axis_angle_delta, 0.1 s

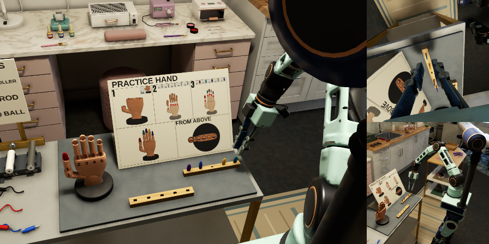R 523 -74 106, -1 28 -96, -100 0 1, 24. Base. Camera -247 390 901, 74 -25 -63, -28 -96 5

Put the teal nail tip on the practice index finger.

position: 0.0 0.1 -1.2; rotation: -0.92 -0.07 -0.38 0.1
base: 0.0 0.0 0.0
